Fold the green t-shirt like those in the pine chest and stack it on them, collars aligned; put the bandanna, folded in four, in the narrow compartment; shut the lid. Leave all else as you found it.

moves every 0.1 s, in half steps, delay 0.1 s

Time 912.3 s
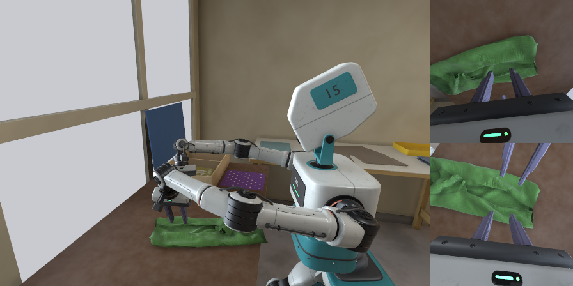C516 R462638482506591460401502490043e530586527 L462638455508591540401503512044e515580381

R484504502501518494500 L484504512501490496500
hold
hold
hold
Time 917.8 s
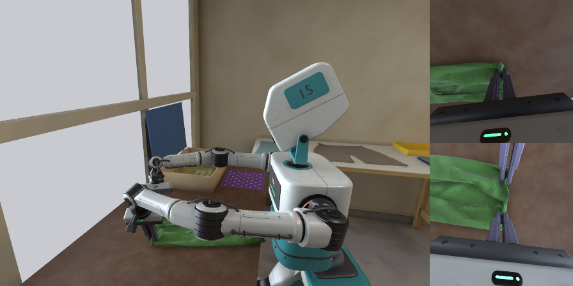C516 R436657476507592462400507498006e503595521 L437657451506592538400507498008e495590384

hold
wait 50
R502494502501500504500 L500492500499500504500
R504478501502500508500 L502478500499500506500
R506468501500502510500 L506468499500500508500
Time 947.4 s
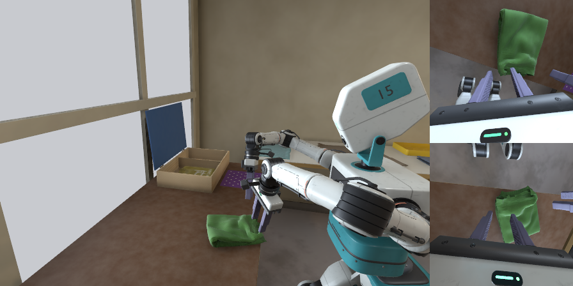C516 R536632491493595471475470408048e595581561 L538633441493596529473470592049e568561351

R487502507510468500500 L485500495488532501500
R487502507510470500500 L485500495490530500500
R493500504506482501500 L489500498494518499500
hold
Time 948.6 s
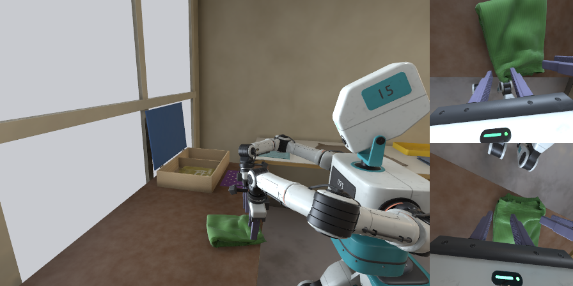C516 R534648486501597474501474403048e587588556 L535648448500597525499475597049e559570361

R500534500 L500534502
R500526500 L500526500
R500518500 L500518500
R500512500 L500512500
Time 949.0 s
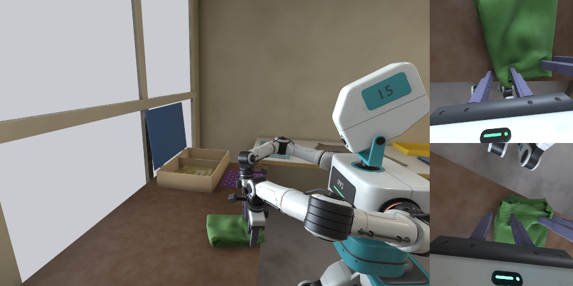C516 R534655486500597474501474403048e587590556 L535655448500597525499475597049e558573362

R500506500 L500508500
R500504500
R500502500
hold
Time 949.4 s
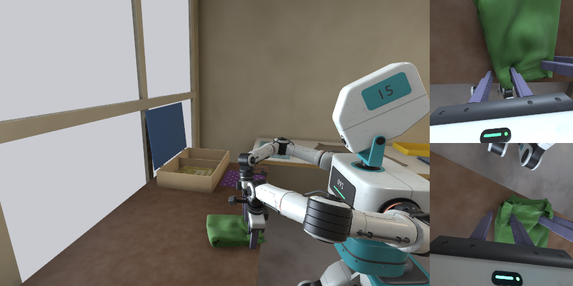C516 R534656486500597474501474403048e587591556 L535656448500597526499474597049e558573362

R500500500500500500493 L500500500500500500493
hold
R500500498
hold
hold
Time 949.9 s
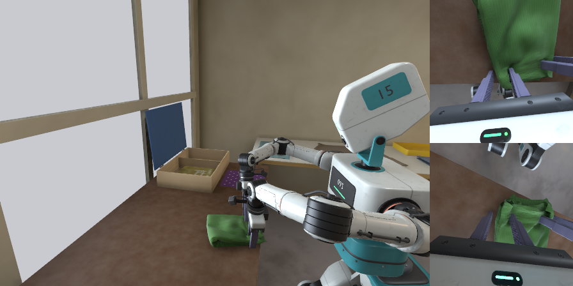C516 R534656486500597474501474403041e587591556 L535656448500597526499474597042e558573362

hold
R500500500500500500494 L500502500500500500494
R500502498 L500502502
R501502496500500500494 L501502504500500500493
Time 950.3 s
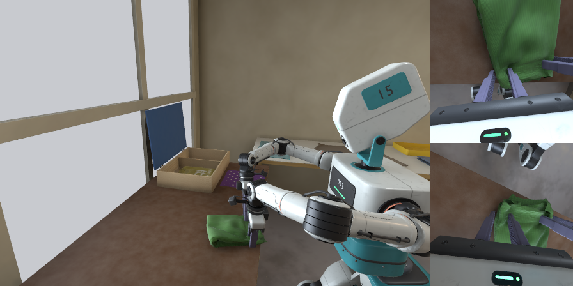C516 R534656486500597474501474403036e587591556 L535656448500597526499474597036e558573362

R501502496 L499502506
R499504496500500500493 L499502504500500500494
R499504496 L501502504
R501504496500500500494 L501504504500500500494
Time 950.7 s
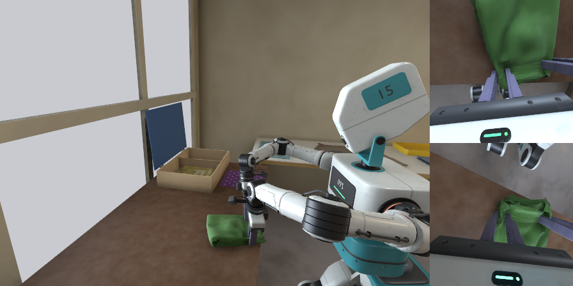C516 R534657485500597474501474403023e587591556 L535657449500597526499474597023e558573363

R501504494 L499504506
R501504496500500500491 L499504504500500500491
R501504496 L501504504
hold
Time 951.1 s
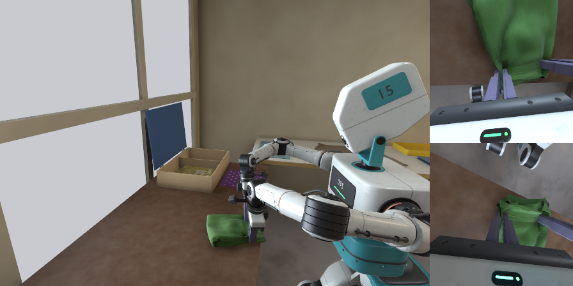C516 R534656483500596474501474404009e586591555 L535656450500597526499474597009e558573363

R500508500
L498506500
hold
R502508498 L500508502
hold
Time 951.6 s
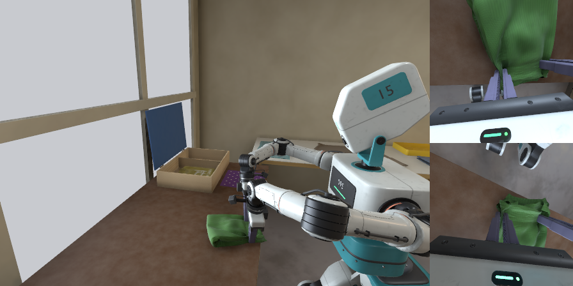C516 R534657483500596474501474404009e586591555 L535657450500597526499474597009e557574364

hold
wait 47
R500496500497504497500 L498494500504496499500
R500484500493508495500 L498482500508492498500
R498476500491508496500 L498474500509490496500
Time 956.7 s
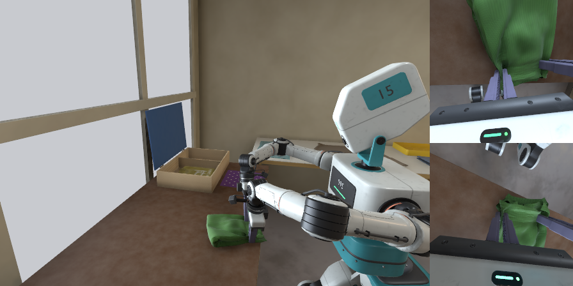C516 R534656483501596472499472404008e587591556 L535656451500596528497472596008e558573362

R496472501491510498495 L498470500509490496500
R496470499488516494500 L496470501511484493500
R498470498488522491500 L496472499512478491500
R496470501487524489500 L494470499514476489500e512494473
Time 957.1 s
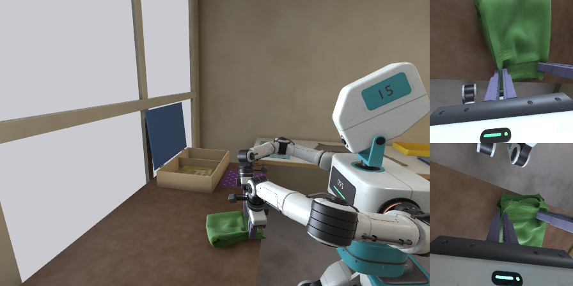C516 R534650483501594466490466406005e588590557 L534650451500594534488466593008e559573358

R494470501485526489500 L494470499514476489500
R494470501485526489500 L494470499514476489500
R494472501488522491500 L496472499512476491500
R494482501492514494500 L496482499507486494500
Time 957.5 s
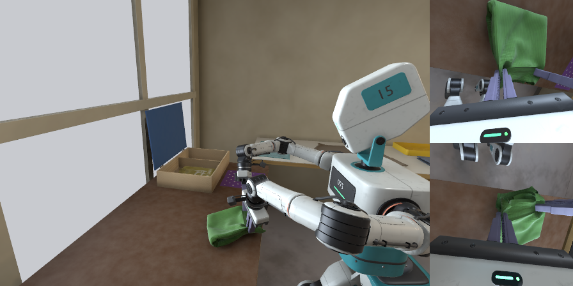C516 R533644483501590456470458414005e590590559 L533643450500590544468459585008e562572352

hold
hold
L502502500500500500500
hold
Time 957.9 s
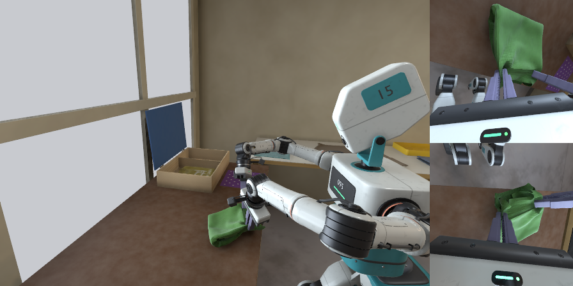C516 R532641483501588453463456418005e591590560 L532641450500588547462457582008e563572351

hold
hold
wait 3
R498490500494514493500e505490503 L498490500505486493500
R496478499491526486500e505490503 L496480501509474486500
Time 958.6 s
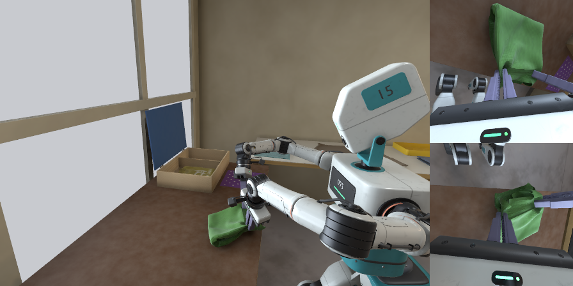C516 R532641483501588453464457418005e591590560 L533641450500588547462457582008e563572350

R496472499490530482500 L496474501511472483500
R496474499490528482500 L494474501513472483500
R494474499488528482500 L494474501512472481500
R494476499488530482500 L496476501510472481500
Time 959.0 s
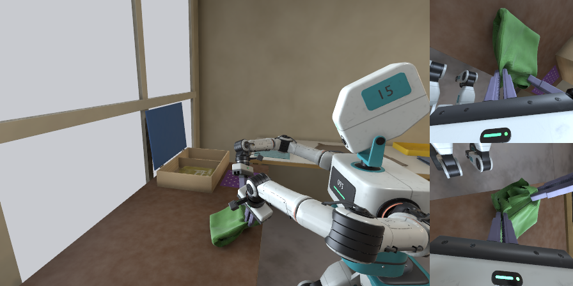C516 R531636483502584446443457430005e592589561 L532636451500584554441456568008e565572347

R494476499490530484500 L494476501511470483500
R493476497490528484500 L494476501511472483500
R493476497490528482500 L492476502511472483500
R494476499490528482500 L492474502511472483500e512488489
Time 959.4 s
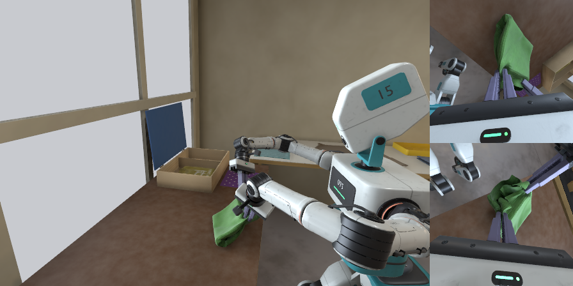C516 R530630482500579439422462451005e594588562 L530630451498579561420462547008e567572343

R496476499492528481500 L496476499508474482500
R496478499494526481500 L494478499506478480500
R494480499494526481500 L492480500504478481500
R494480499494526481500 L494480499504478481500
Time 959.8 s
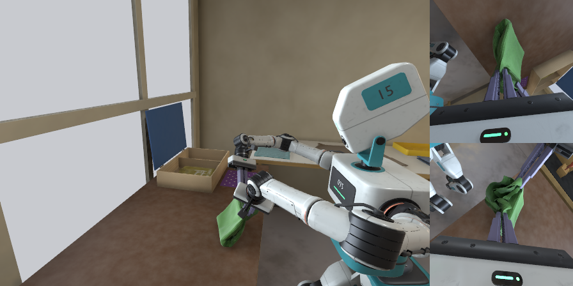C516 R529625482498576435410470468005e594587562 L529626451497576565410470530008e568570342

R496478499496524480500e504482499 L494478499504478481500
R496478499496524480500 L494478499506478480500
R494478499496526480500 L494478499506480480500
R494480499495526479500 L491478498504480481500
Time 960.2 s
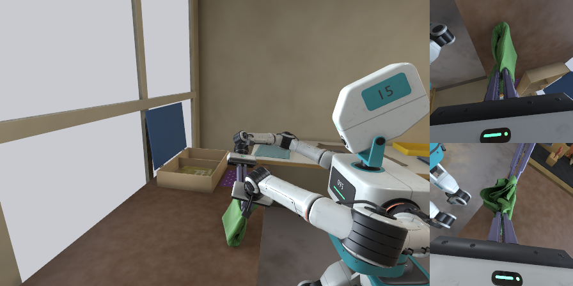C516 R527621482497573432402483487005e595584562 L528621451497574568402484514008e569569342

R493480497496524480500 L491480498503478479500
R495480497496524480500 L493480497503478479500
R495478497494526481500 L493478497504478481500
R495478497496526480500 L493478497504478481500
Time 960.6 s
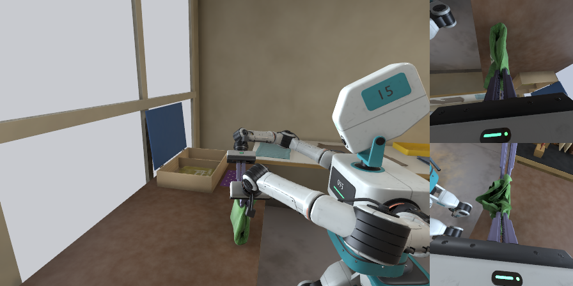C516 R526616481495572430400499506005e595582562 L526616451498572570400500497008e570567342

R495478497497526478500 L493478497501478479500e507482503
R495478497497526478500 L493478495499478480500e508476506
R495478497497528478500 L493478495499478480500
R497478497499528478500 L494478493499476478500
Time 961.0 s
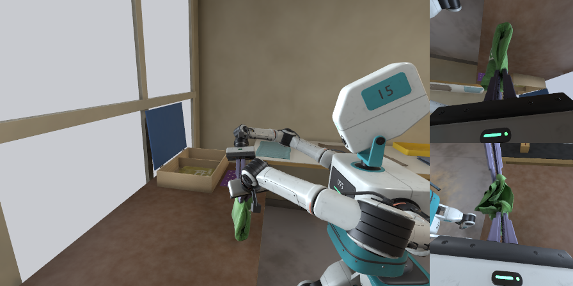C516 R525611480492571430404515525005e595579562 L524611450497571570403515480008e571564342

R497478495499528478500 L494478493497476478500
R497478495499528478500 L494478493497478478500
R495476495499528478500 L492478492499478478500
R495476495499528478500 L492476492499476478500
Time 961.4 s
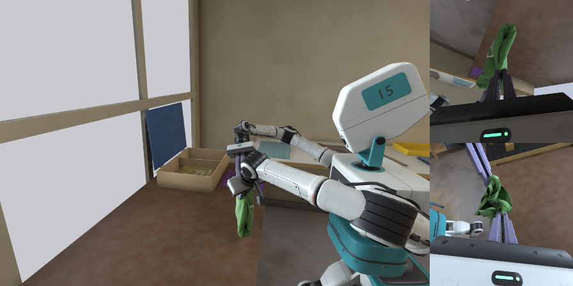C516 R524606479490571431416531544005e596576560 L523606449497572569412531463008e573560344

R497478495499528478500 L494476491497476478500
R497478495499528478500 L494478491497478478500
R496476493499528478500 L494478491499478478500
R497478495499528478500 L494478491499476478500
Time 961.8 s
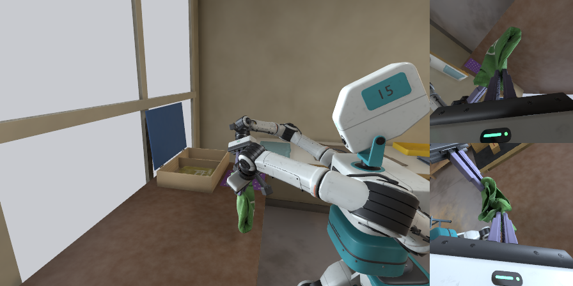C516 R523601478488573432434545560005e595571558 L522601447497574568426544449008e574557346

R497478495499528478500e501472485 L494476491498476480500
R495478495499528480500e500470484 L494478491496476480500
R495478495499528480500 L493478489496476482500e511476512
R497478495499528480500 L493478489496476482500e511476512
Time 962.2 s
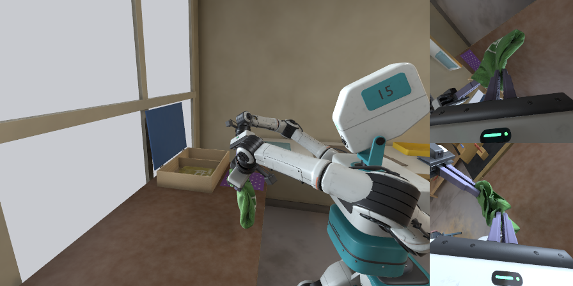C516 R522596476486574435456554571005e596566555 L520596445497575566445554436008e575553348

R497478495499528480500 L493478489496476480500e509480512
R495478495500528482500 L493480489498476480500e509482512
R495478495500528482500 L493478489498476482500
R497478495499528480500 L493478489496474482500
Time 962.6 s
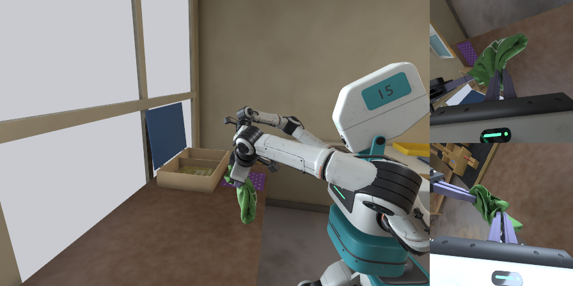C516 R521591475484576437480560577005e596560552 L519592443496577564466559427008e577549350

R497480495501530479500 L493478489496474480500
R495478495502530481500 L493480489496476480500
R496478493499528480500 L493478489496476480500
R497480495500526482500 L495478489496478482500
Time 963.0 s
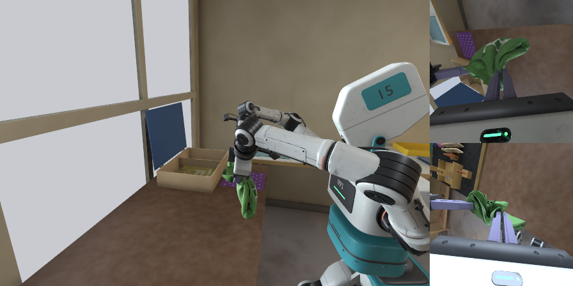C516 R521586473482579441510561579005e595554547 L517586441495579561493561421008e579544355

R498488498502516489500 L496488493496486491500
R498496500501506496500
hold
L500500498500500500500
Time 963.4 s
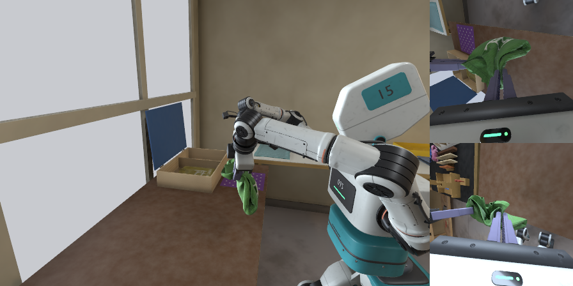C516 R520584472482580442521560577005e595553545 L517584440495580560504560420008e579543356

R501502504
hold
L500502498
hold
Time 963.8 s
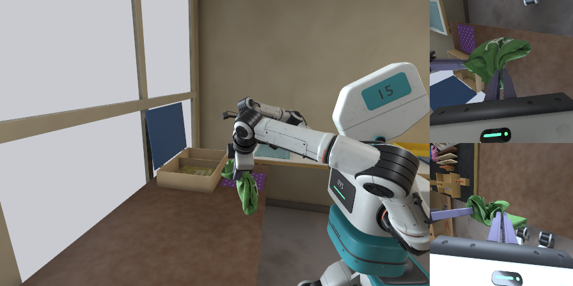C516 R520584472482580442522560577005e595553545 L517584440495580560504560420008e580543356

hold
hold
hold
hold
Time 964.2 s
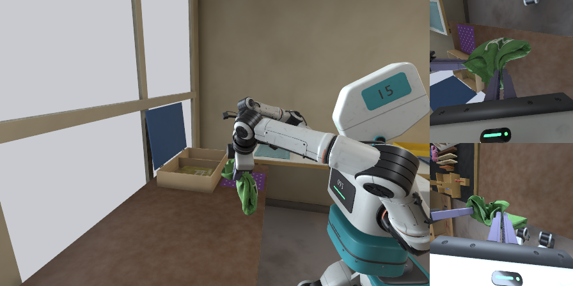C516 R520584472482580442522560577005e595553545 L517584440495580560504560420008e579543356

hold
hold
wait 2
B501500496
B501500490
